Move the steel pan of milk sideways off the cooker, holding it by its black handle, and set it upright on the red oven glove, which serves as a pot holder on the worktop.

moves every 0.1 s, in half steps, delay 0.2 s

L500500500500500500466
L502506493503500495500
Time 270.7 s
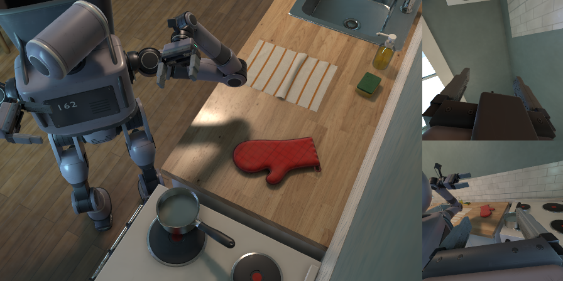C557 R382755432599507492492501400094e292812420 L474739457492507401591459489094e518796515

L503516482507498486500
L505530466513498475500
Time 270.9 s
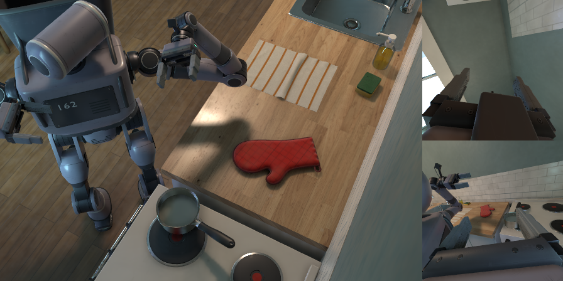C557 R382755432599507492492501400094e292812420 L474740456492508401590458489094e518795516

L508540454518498463500
L511548443525500455500e503464534
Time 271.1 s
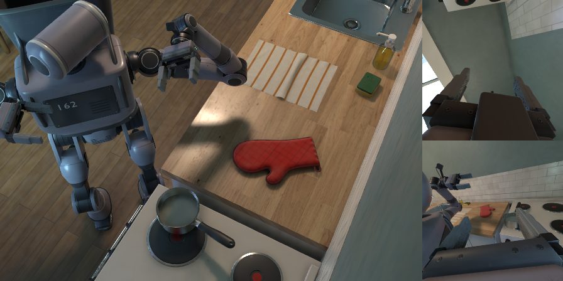C557 R382755432599507492492501400094e292812420 L475742453494513401586451488065e518795517

L511552440528502452500e505462515
L511554440528504452500e503472476
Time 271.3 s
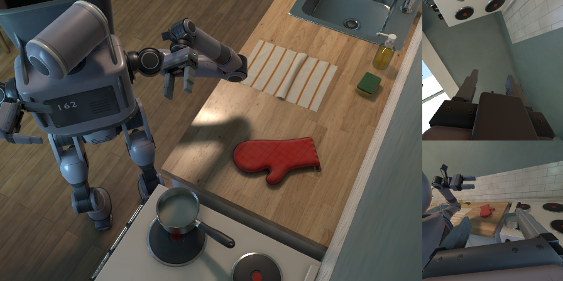C557 R382755432599507492492501400094e292812420 L476748447497523403577439483060e519791521

L513554439528504452500
L511554440529508454500
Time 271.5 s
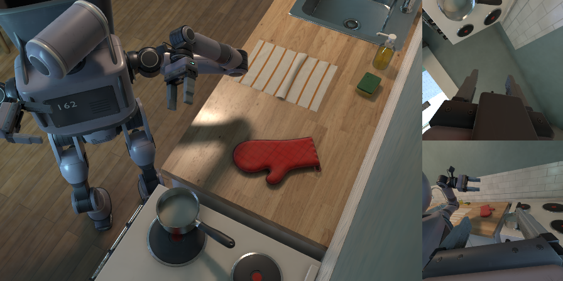C557 R382755432599507492492501400094e292812420 L477753440500533406565428475060e519788519

L510554438530510455500
L510552438530512455500
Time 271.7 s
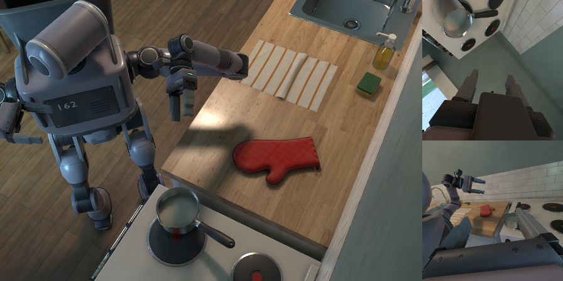C557 R382755432599507492492501400094e292812420 L479759434504542409552422466060e519787511

L511552440531514457500
L513552441533516458500
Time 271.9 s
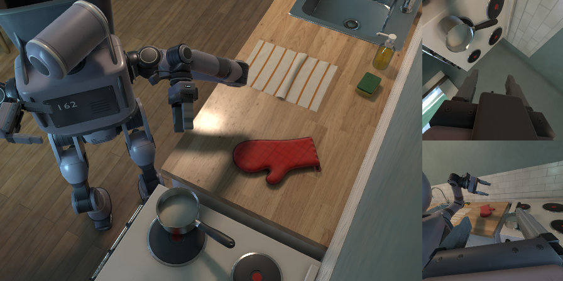C557 R382755432599507492492501400094e292812420 L480765427508551415537419455060e518787503

L513550441533516461500
L511550443533518461500
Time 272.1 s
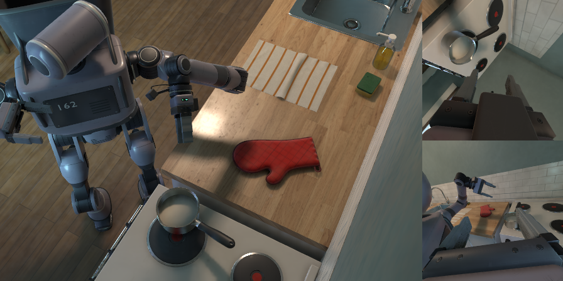C557 R382755432599507492492501400094e292812420 L481771421512560421522421443060e516787497

L510550441534522463500
L510552441537524466500
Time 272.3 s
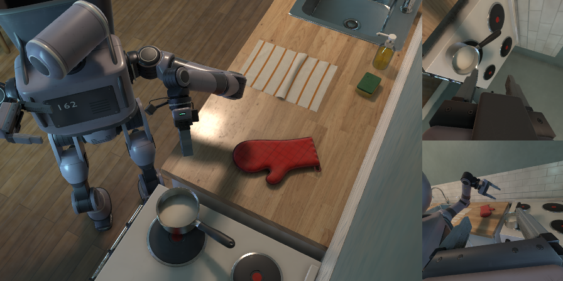C557 R382755432599507492492501400094e292812420 L482776415515568428507427432060e514787491

L510552441538524467500
L511550443536526469500
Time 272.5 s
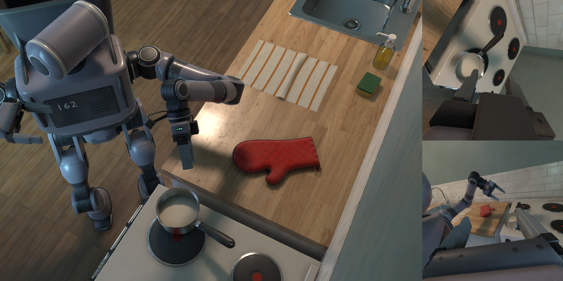C557 R382755432599507492492501400094e292812420 L484782408518575436491437423060e511786485

L513550441536528471500
L511550443539528474500
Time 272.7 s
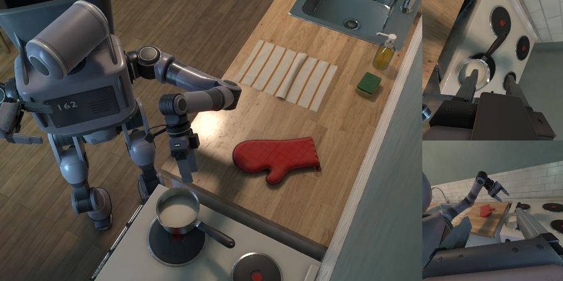C557 R382755432599507492492501400094e292812420 L485788402522581445477450417060e508785479

L510550441539530474500
L508548442539530477500
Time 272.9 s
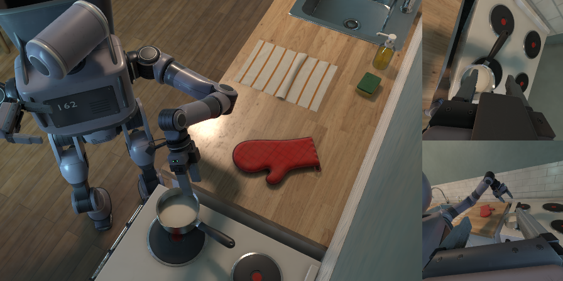C557 R382755432599507492492501400094e292812420 L486793396524586455464465414060e505783473

L510544447537530481500
L509536455531526487500
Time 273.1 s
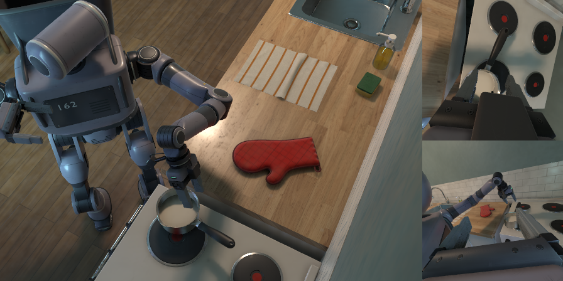C557 R382755432599507492492501400094e292812420 L487798390527590465452481414060e500782468

L505526466522518492500
L504516480512510495500
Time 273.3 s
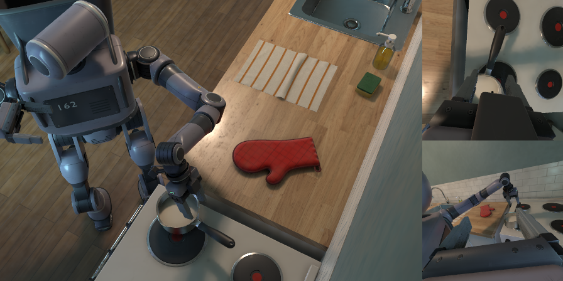C557 R382755432599507492492501400094e292812420 L488803385529592474443494418060e495780462

hold
hold
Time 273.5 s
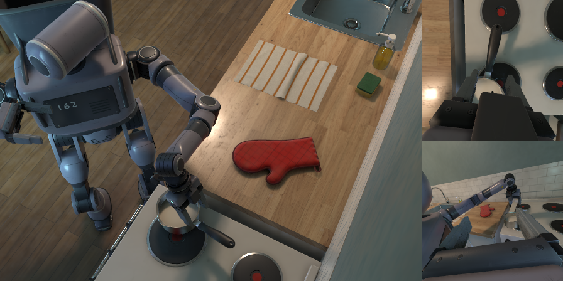C557 R382755432599507492492501400094e292812420 L489805383530593477439500420060e492779460

hold
L499502498500500500500
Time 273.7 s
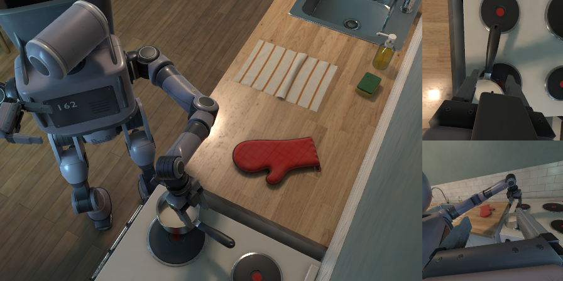C557 R382755432599507492492501400094e292812420 L489805383530593477439500421060e492779460

L506514495499500498500
L515530493497500497500
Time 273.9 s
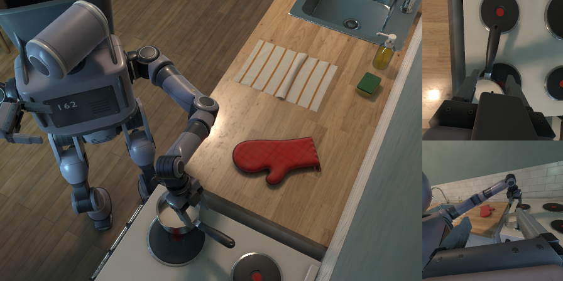C557 R382755432599507492492501400094e292812420 L489805383530593477439500421060e492779460

L526550488495500494500
L534566484493500492500
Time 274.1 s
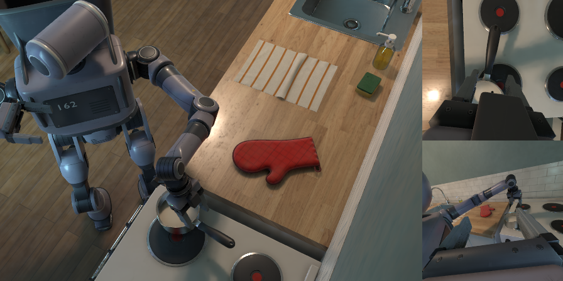C557 R382755432599507492492501400094e292812420 L490808382531592476439500421060e492781460

L537578481492500491500
L534578481491500489500
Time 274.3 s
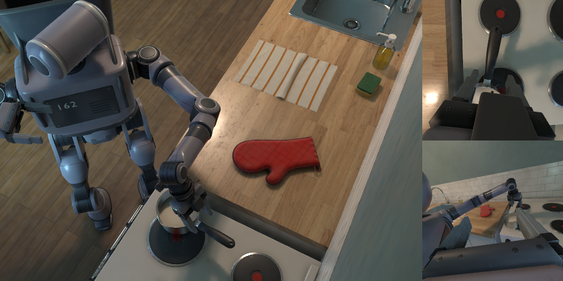C557 R382755432599507492492501400094e292812420 L494814381534591474439500421060e493784461

L528568486493500492500
L518556490
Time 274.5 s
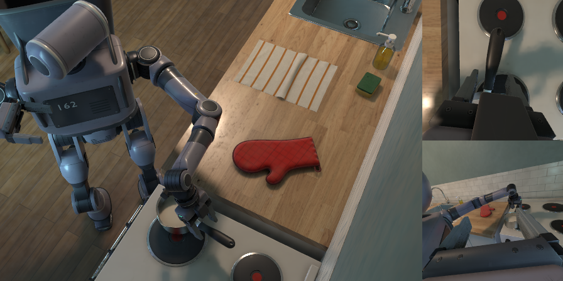C557 R382755432599507492492501400094e292812420 L498823379537588472439500420060e495788462

L512542492
L506530495
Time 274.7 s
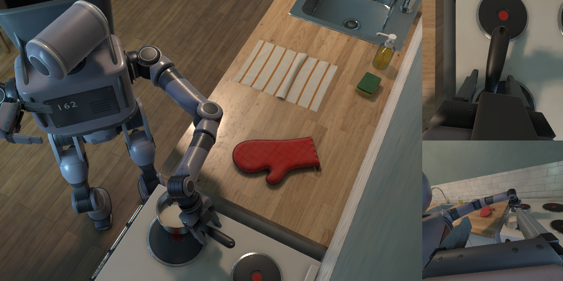C557 R382755432599507492492501400094e292812420 L500829378539588471439500420060e495791463

L503514497
hold
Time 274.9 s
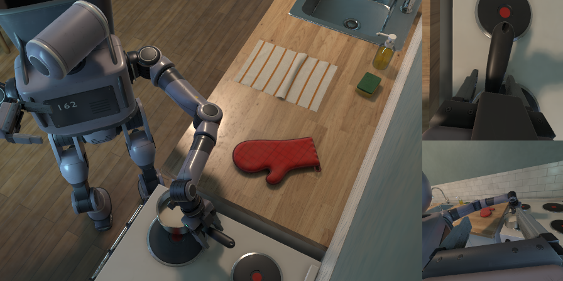C557 R382755432599507492492501400094e292812420 L501832377538588471439500420060e495792463

hold
L500498500500500500460
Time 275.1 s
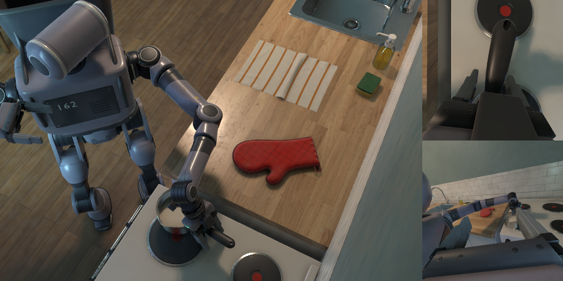C557 R382755432599507492492501400094e292812420 L501833377538588471439500421060e495793463

L500500500500500500460
L500500500500500500460
hold
L500500500500500500460
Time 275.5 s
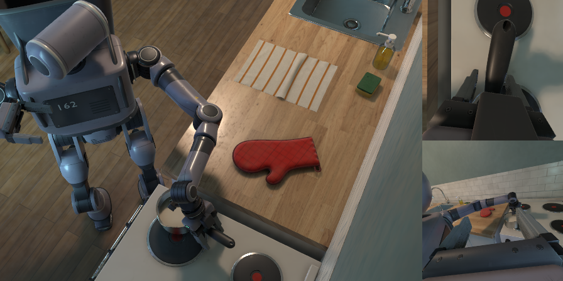C557 R382755432599507492492501400094e292812420 L501833377538588471439500421046e495792463

L500500500500500500490
L498500501500500500490
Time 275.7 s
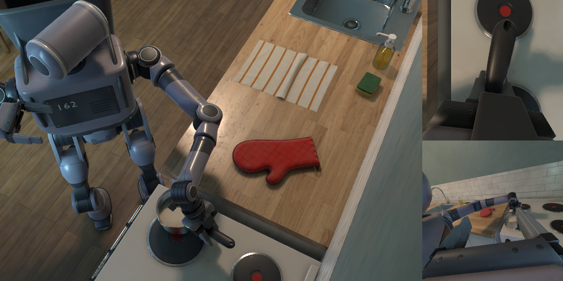C557 R382755432599507492492501400094e292812420 L501833377538588471439500421031e495792463

L501500507503496503490
L503500513507490508500
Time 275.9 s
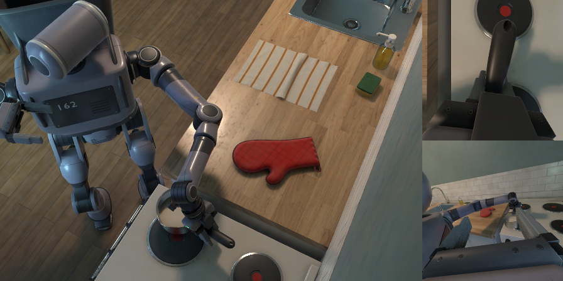C557 R382755432599507492492501400094e292812420 L501833377539588471439500421031e495792463

L506500519510482515500
L507500526513478521500
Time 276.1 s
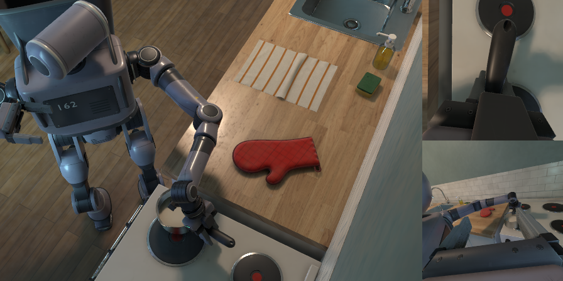C557 R382755432599507492492501400094e292812420 L501833378537589474442500419031e495792463

L508500530514476525500
L506498532514474525500
